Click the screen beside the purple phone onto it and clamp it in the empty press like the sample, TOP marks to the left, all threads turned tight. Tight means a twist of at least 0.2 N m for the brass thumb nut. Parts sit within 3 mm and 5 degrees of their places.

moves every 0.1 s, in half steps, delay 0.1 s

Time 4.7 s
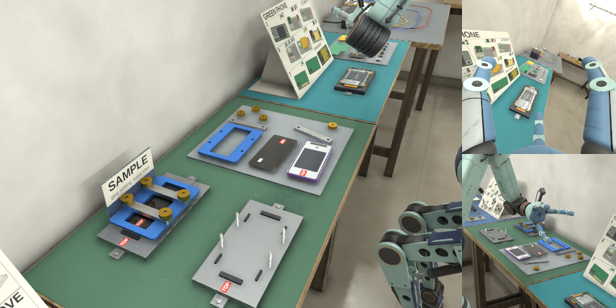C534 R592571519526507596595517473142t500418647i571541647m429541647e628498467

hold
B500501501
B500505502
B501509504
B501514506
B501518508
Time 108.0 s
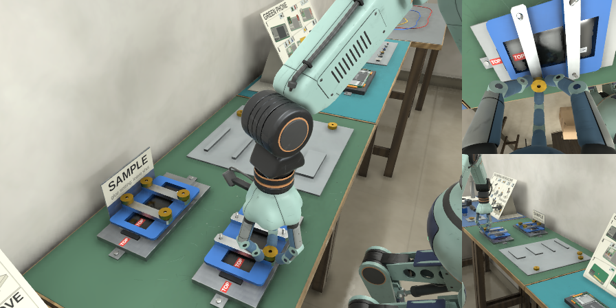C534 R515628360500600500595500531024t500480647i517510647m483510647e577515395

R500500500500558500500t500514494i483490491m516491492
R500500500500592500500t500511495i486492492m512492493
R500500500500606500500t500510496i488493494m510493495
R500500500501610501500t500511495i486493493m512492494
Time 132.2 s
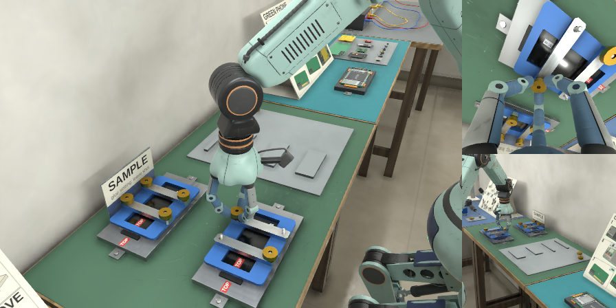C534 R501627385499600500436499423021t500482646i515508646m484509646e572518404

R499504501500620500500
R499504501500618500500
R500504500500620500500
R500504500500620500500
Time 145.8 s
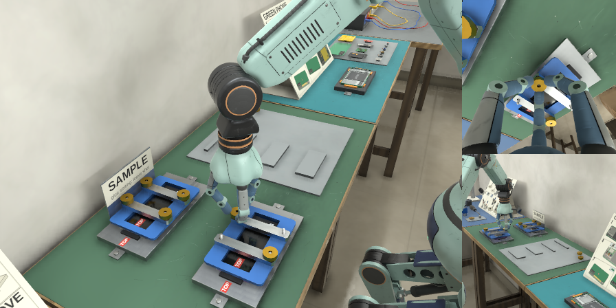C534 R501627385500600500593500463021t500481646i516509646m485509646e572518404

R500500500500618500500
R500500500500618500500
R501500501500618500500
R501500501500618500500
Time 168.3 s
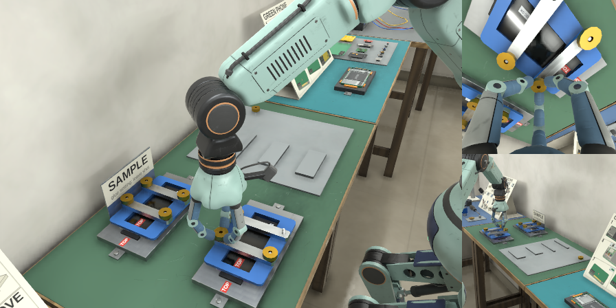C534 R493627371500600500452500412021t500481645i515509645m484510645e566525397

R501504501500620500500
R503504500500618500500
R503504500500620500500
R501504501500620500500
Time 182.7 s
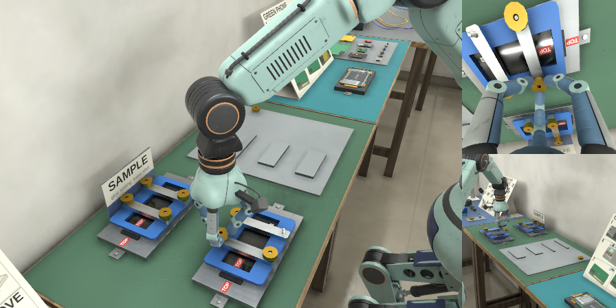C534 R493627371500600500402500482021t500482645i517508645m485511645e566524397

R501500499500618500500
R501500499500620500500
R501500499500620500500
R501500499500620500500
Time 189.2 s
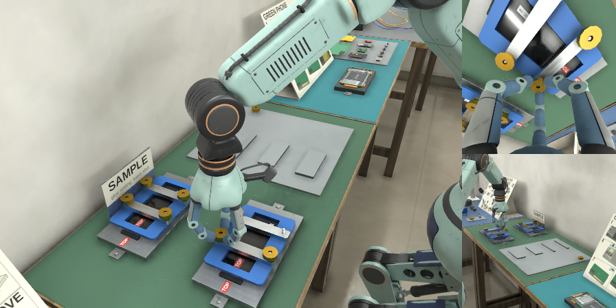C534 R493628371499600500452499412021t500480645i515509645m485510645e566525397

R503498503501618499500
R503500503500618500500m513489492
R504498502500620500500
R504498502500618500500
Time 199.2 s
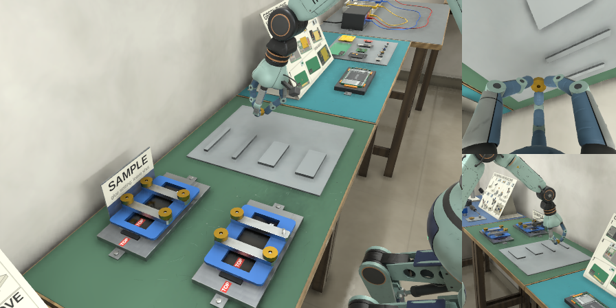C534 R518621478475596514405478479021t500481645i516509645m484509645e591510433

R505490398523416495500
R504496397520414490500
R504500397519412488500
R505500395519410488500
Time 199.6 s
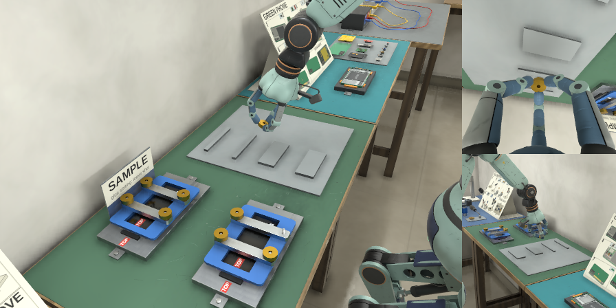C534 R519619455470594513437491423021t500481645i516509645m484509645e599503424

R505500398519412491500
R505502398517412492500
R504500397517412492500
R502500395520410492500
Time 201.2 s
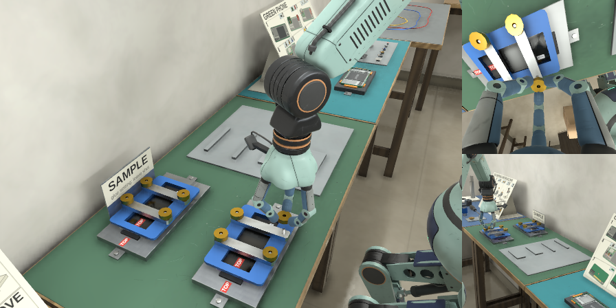C534 R523622374500600501597500525021t500481645i516509645m484509645e586508403

R500510500
R500504500
hold
hold
hold
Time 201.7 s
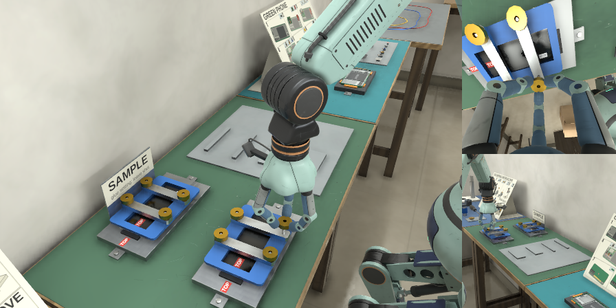C534 R523623374501600500597499526021t500481645i516509645m484509645e585508403

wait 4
R500508500
R500516500500502500500
R500518500
R500514500
R500510500
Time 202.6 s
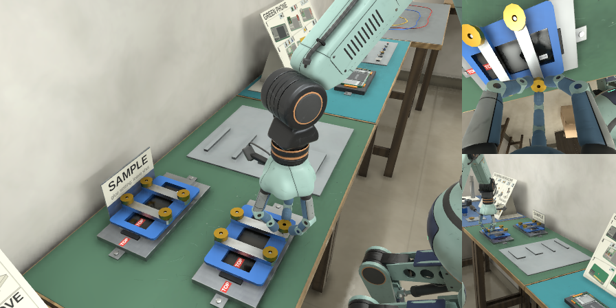C534 R522626374501600500597499525021t500481645i516509645m484509645e584509402

R500508500
hold
hold
R500504500500512500500
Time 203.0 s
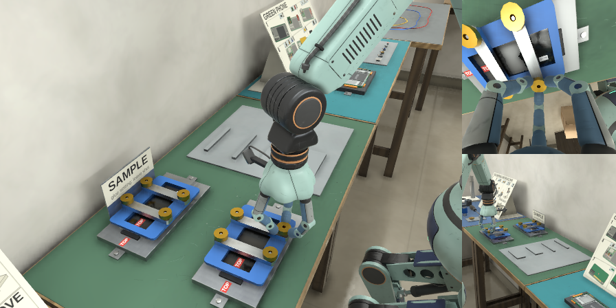C534 R522627374500600500597500525021t500481645i516509645m484509645e583510402

R500504500500528500500
R500504500500564500500
R500504500500600500500
R500504500500614500500
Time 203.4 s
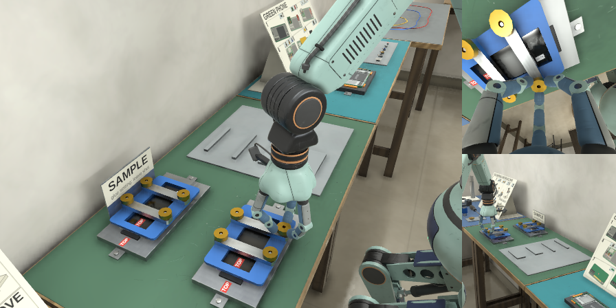C534 R522627374500600500600500500021t500481645i516509645m485510645e583510402

R501504501500620500500
R501504501501620499500
R501504501501620499500
R501504501501618499500i486495494m512490493
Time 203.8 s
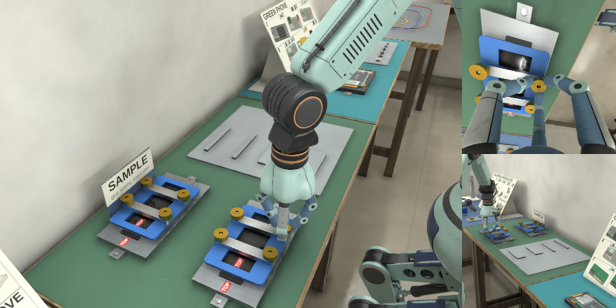C534 R522627374500600500556500417021t500481645i516509645m485509645e583510402

R501504501500620500500
R501504501500622500500
R503504500500620500500
R503504500501618499500
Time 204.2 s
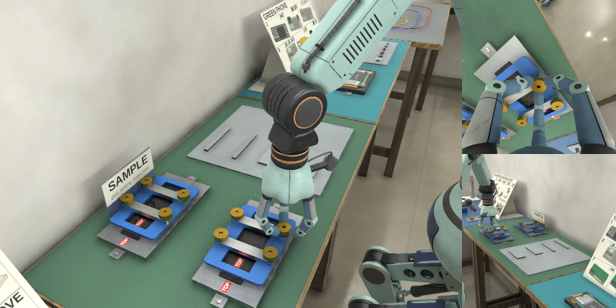C534 R522627374500600499482499402021t500481645i516509645m484509645e584510402

R501504501501620499500
R501504501500620500500
R503504500500620500500
R503504500500618500500
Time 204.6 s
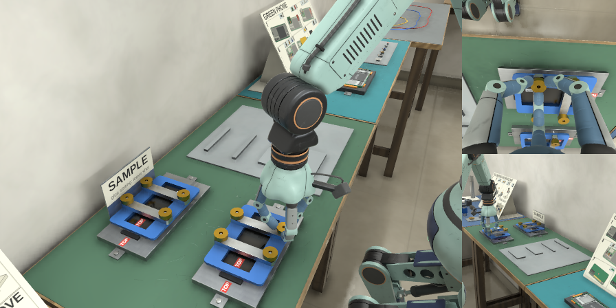C534 R522627374499600500407499463021t500481645i516509645m484509645e584510402

R503504500500620500500
R503504500500620500500
R503504500500620500500t500508497i487494493m513492492
R503504500500618500500
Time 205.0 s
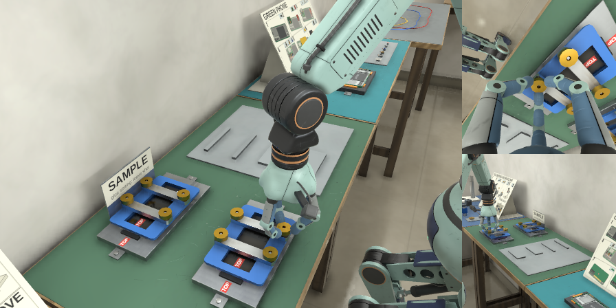C534 R522627374499600500408499538021t500481645i516510645m484509645e584510402

R503502500500618500500
R501502499500618500500
R501502499500620500500
R501502499500618500500
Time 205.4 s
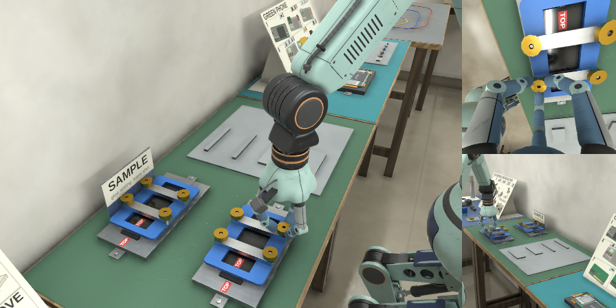C534 R522627374499600500471500596021t500481645i516509645m484509644e584510402

R501502499500620500500
R501502499500620500500
R501502499500612500500
R500502500500570500500
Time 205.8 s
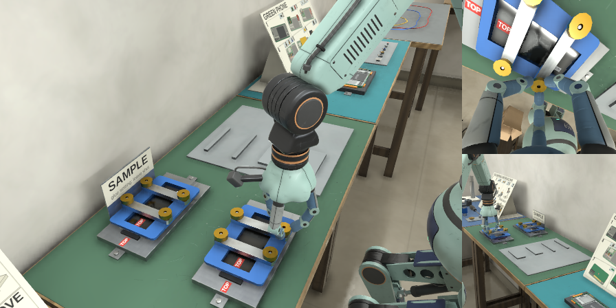C534 R522628374500600500564500577021t500481645i516509645m484509644e584510402

hold
hold
hold
R501500499501490499500t500504498i493497497m506495497
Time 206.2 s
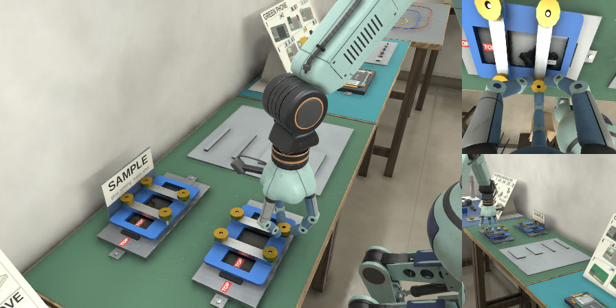C534 R522628374499600500579500562021t500481645i516509645m484509644e584510402

R501496499501472499500t500501500i499500500m501500500
R500496500499436499500t500499500i501501500m499501500
R500498500499402499500
R500500500500384500500i500499499
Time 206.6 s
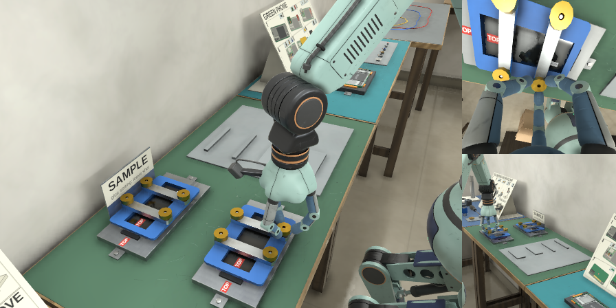C534 R522627374500600500553500585025t500479646i518511646m483510645e584509402

R500500500500382500500
R500500500499380499500
R500500500499382499500i499498500
R500500500500382500500
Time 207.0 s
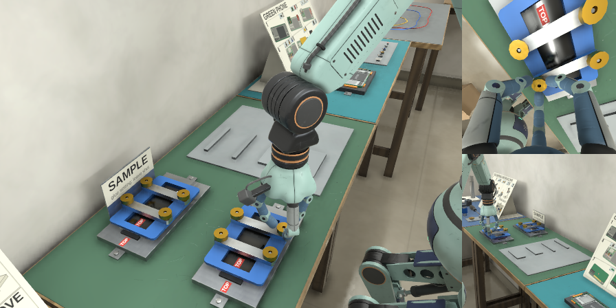C534 R522627374500600500478500598025t500479645i518511645m483510645e584509402

R500500500500380500500
R501500499499382499500i499498499
R500500500499382499500
R500500500500382500500i498498499
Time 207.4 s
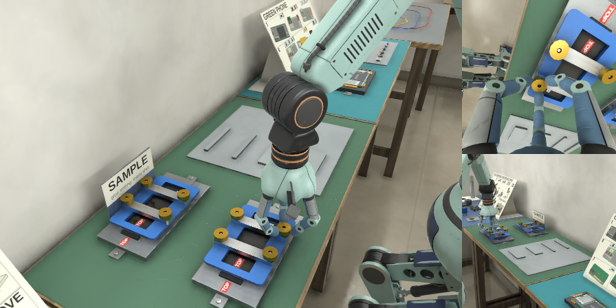C534 R523627374500600500406500535025t500479645i518510645m482510645e584509402

R500500500500382500500m502500500
R500500500499380499500
R500500500499382499500m502500499
R500500500500382500500
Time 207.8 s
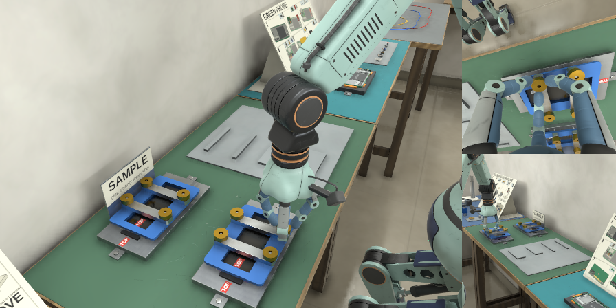C534 R522627374500600500409500459025t500479645i517510645m482510645e584509402

R501500499500382500500
R503500500500382500500m502500499
R501500501500382500500
R500500500500382500500m503499500
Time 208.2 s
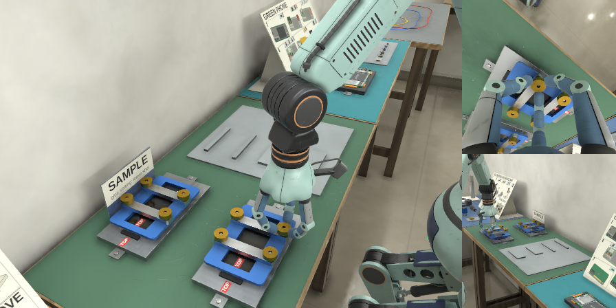C534 R523627374500600500474500403024t500479645i517509645m482510645e584509402

R500502500500380500500
R500502500500380500500
R500500500499382499500i500500499m503500499
R500500500499382499500
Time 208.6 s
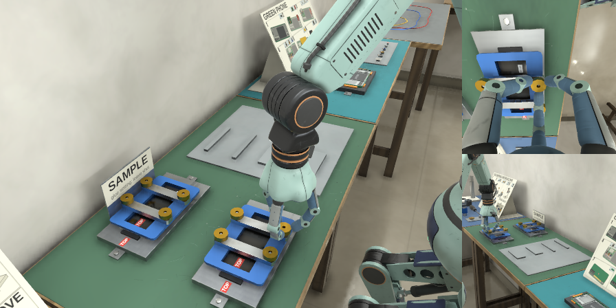C534 R522627374500600500559500420024t500479645i517509645m483510645e584509402

R500500500500380500500
R500500500500380500500
R500500500500390500500t500501499i499499500m503500498
R500500500500430500500
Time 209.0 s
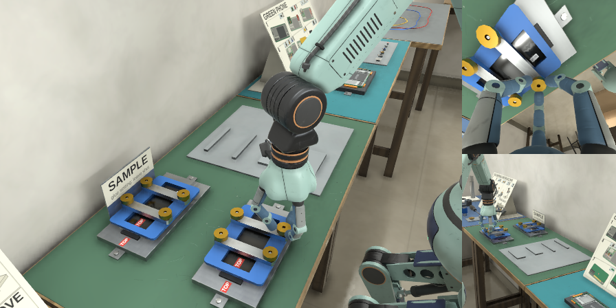C534 R523627374501600500600499495025t500479645i517510644m483510645e584510402

Rm502500499
R500500500500496500500t500502500i499499500
hold
Ri499499500m501500500
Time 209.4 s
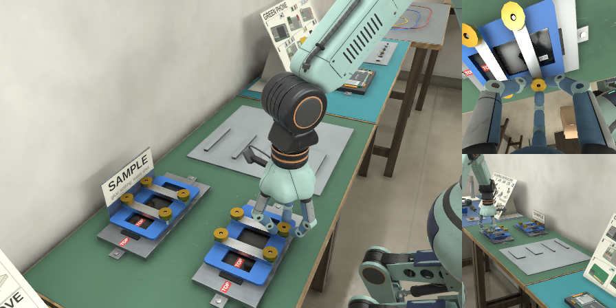C534 R522627374500600500597499526025t500479646i518510645m483510645e584510402

Rt500499501i501500501m498501502
R500502500t500504499i495497498m504497499
R500502500500502500500t500509496i489493494m510493495
R500502500500504500500m510494495
R500502500500504500500t500506498i493496497m506496497
R500502500500510500500i493496497m506496497
R500500500500524500500t500506498i492495497m507496497
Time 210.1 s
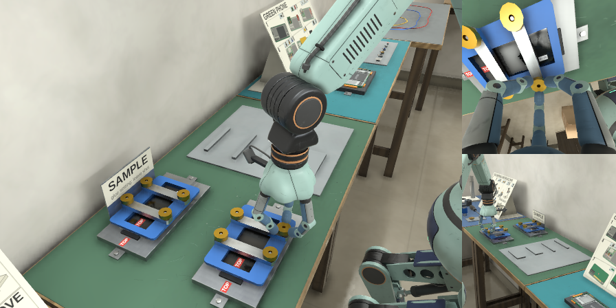C534 R522627374500600500597500523022t500480645i516509644m485509644e583510402

R500500500500562500500t500507497i490495496m508495496
R500502500500598500500t500508496i489494495m509494496
R500502500501614501500t500509496i488494494m509493495
R500502500501618501500m510493495
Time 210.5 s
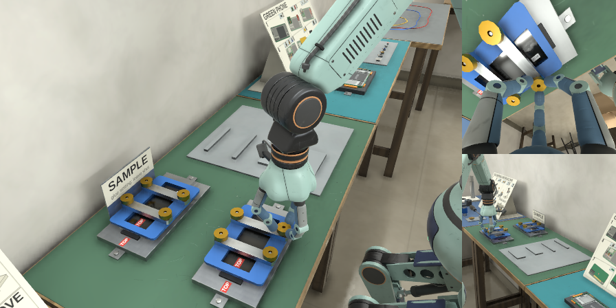C534 R522627374500600500598500480021t500480645i516509645m485510644e584510402

R501500501500618500500t500509496i488494494
R501500501500618500500
R501502501500618500500
R501502501500620500500
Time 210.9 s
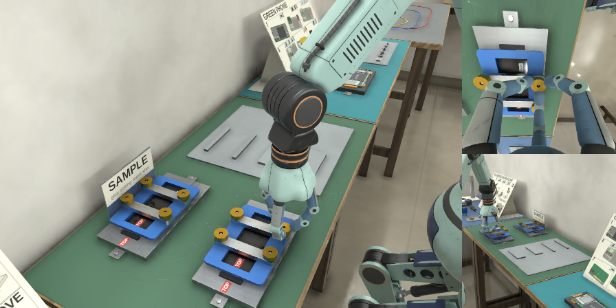C534 R522627374500600500547500412021t500481645i515509644m484509645e584509402

R501502501500618500500
R501502501501618499500
R501500501501620499500
R503502500500616500500
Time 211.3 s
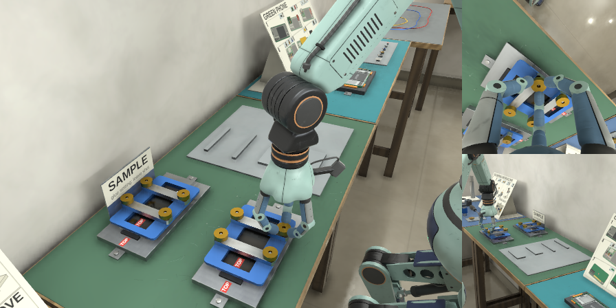C534 R522627374500600500460500408021t500481645i515509645m484510645e584509402

R503502500500618500500
R503500500500618500500
R503502500500618500500
R503502500500620500500
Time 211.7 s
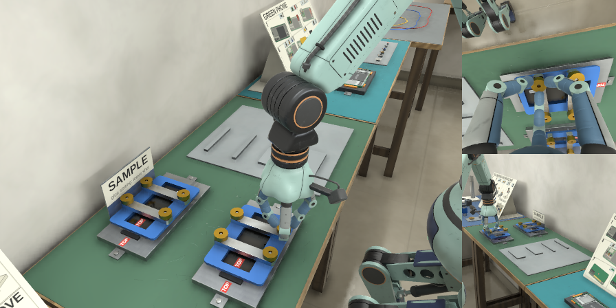C534 R522627374500600500404500472021t500481645i515509645m484510645e584509402

R503502500501618499500
R501500499501618499500
R501500499500620500500
R501502499500620500500
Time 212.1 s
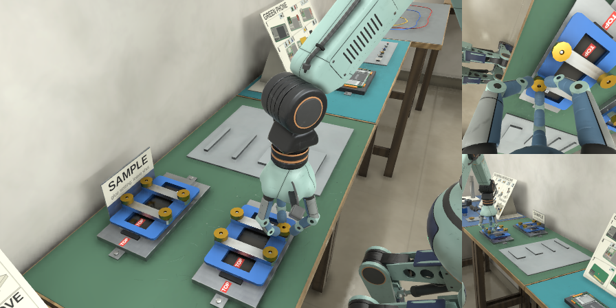C534 R522627374500600500425500566021t500481645i516510645m485510645e584509402

R501502499500618500500
R501500499500618500500
R501500499500618500500
R501502499501618501500
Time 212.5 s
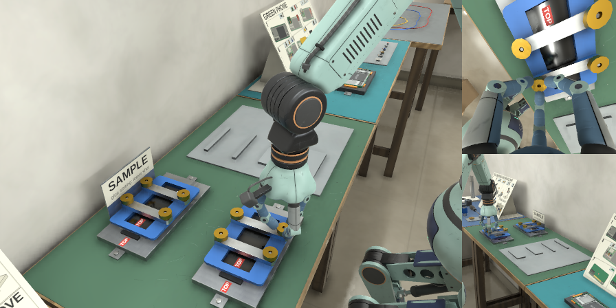C534 R522627374500600500493500600021t500481645i516509645m485510645e584510402

R501502499501620501500
R500500500500610500500
R500500500500570500500
R500502500500526500500
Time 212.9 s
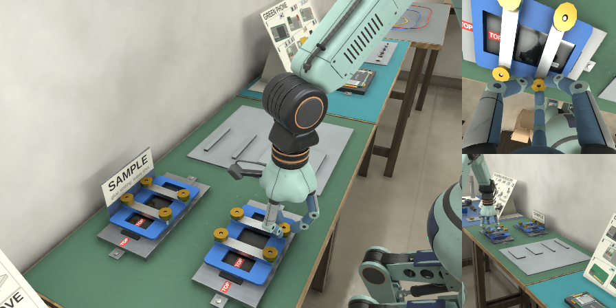C534 R522627374500600500571500570021t500481645i516509645m485510645e584509402

hold
hold
R500500500500488500500t500507497i490496496m507494496
R500500500500470500500t500502499i497498499m503498499
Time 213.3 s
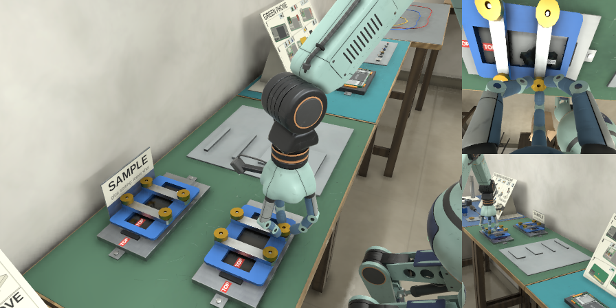C534 R522627374500600500579500562021t500481645i516509645m485510645e584510402

R500502500500436500500t500499500i501500500m499501500
R500502500500402500500t500499500
R501500499500384500500
R501500499499380499500
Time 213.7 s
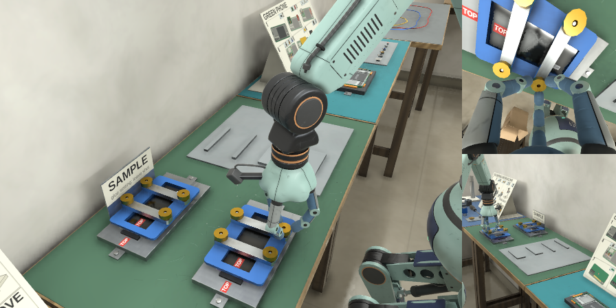C534 R522627374500600500544500590024t500479645i517510645m483510645e584510402

R500500500499382499500
R500500500500382500500
R500500500500382500500
R500500500500380500500i499497499
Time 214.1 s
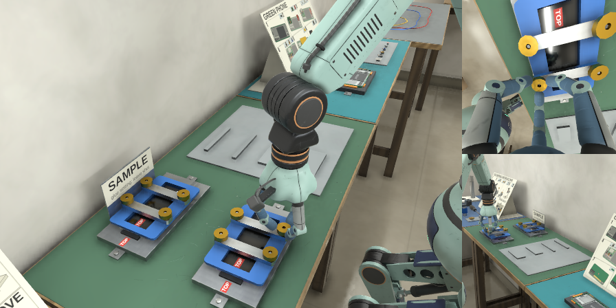C534 R523627374500600500447499585025t500479645i518511645m483510645e584509402

R500500500499382499500
R500500500499380499500
R500500500500382500500m501500500
R500500500500382500500i498497499
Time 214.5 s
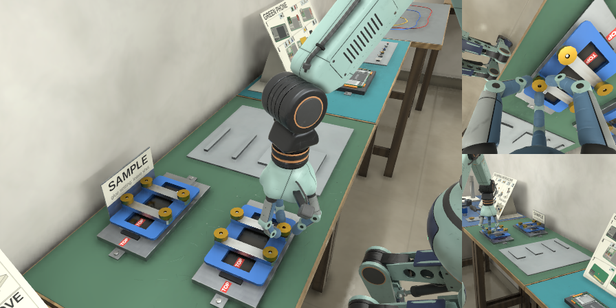C534 R522627374500600500403500523025t500479645i518510645m483510645e584509402

R501500499500382500500m502500500
R500502500499382499500
R500500500499382499500i498499499m503500499
R500500500500382500500i498499499
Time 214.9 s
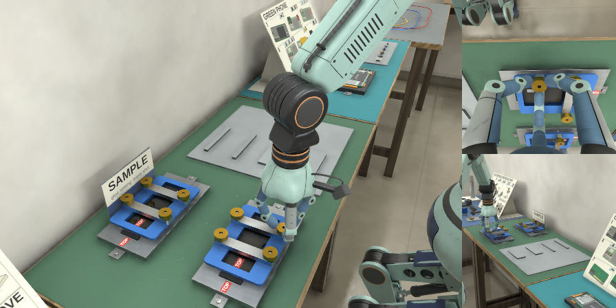C534 R522627374500600500421500439025t500479645i518509645m482511646e584509402

R500500500500384500500m504499498
R500500500500382500500i498499499
R500500500500380500500
R501500499500382500500
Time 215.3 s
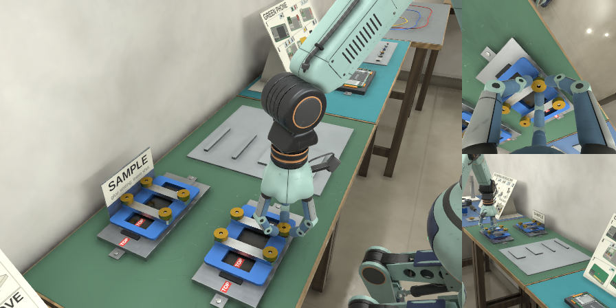C534 R522627374500600500498500400024t500479645i517509645m483510645e584510402

R501500501500382500500t500501500
R501500501500382500500m504500499
R500500500500382500500
R500500500500380500500t500501499
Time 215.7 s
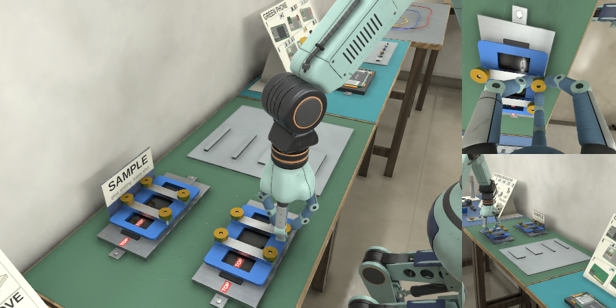C534 R523627374500600500582500443024t500479646i517510644m483511645e584510402

R500500500500380500500
R500500500500390500500t500502499i499499500m504499498
R500500500500432500500
Rm503498499
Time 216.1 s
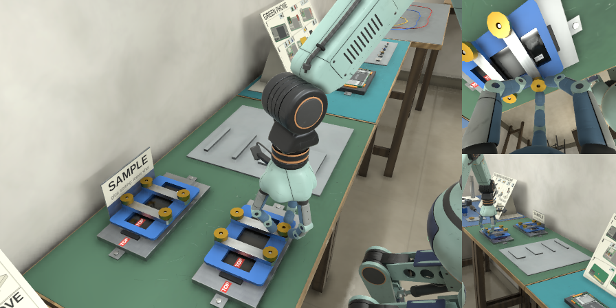C534 R523627374500600500599500515024t500479645i517510644m484511645e584510402

R500500500499496499500m503498499
hold
R500500500500500500500t500503499
Rt500500501i500500501m500498501
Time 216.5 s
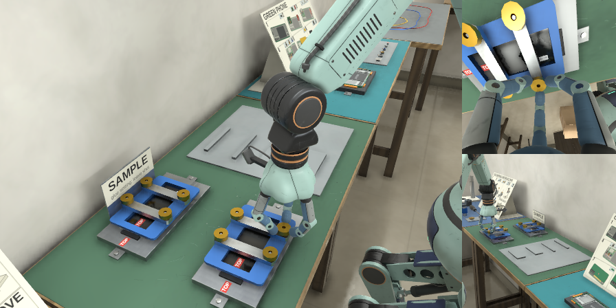C534 R523627374501600500596499527024t500479645i517510645m485511645e584510402

R500502500500502500500t500504499i495497498m504495498
Rt500509496i489493494m511492494
R500502500500502500500t500511495i487492493m513492493
R500502500500504500500i488493494
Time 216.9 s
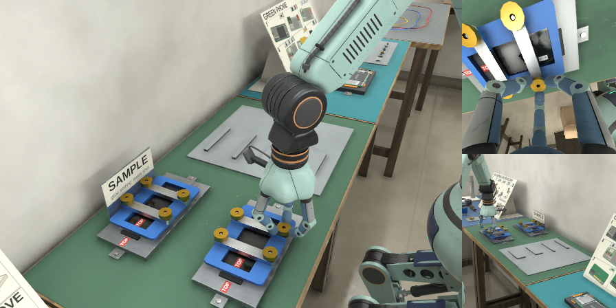C534 R523627374500600500597500526022t500479645i516509645m485510645e584510402

R500502500500512500500
R499502499500524500500m511492494
R499502499500558500500i489493495
R500502500501590501500
